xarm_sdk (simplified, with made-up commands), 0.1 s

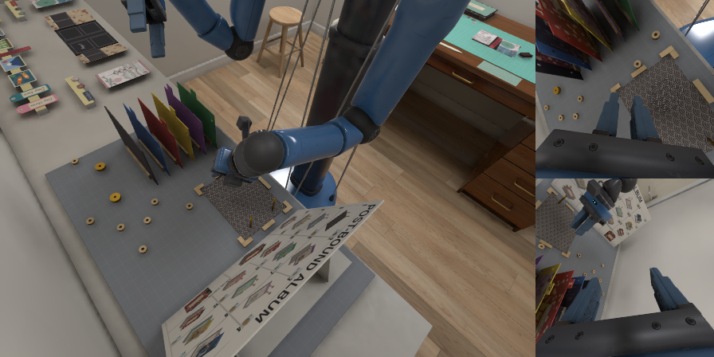R 448 -158 364, 48 76 -45, 39 28 88, 75. L 443 58 123, 5 -55 -83, -67 60 -44, 22. Base. Camera 651 391 670, -43 -37 -82, -74 67 8
right.set_servo_cartesian([448.4, -158.2, 364.0, 117.0, -9.2, 143.3])
right.set_gripper_position(678)
left.set_servo_cartesian([443.3, 57.9, 123.3, -152.3, -19.6, -141.8])
left.set_gripper_position(197)
base.move(0.0, 0.0, 0.0)

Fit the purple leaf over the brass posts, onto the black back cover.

right.set_servo_cartesian([448.0, -158.6, 363.8, 117.0, -9.2, 143.3])
left.set_servo_cartesian([427.7, 10.1, 129.3, -150.8, -34.8, -131.4])
left.set_gripper_position(181)
base.move(-0.1, 0.0, 0.0)
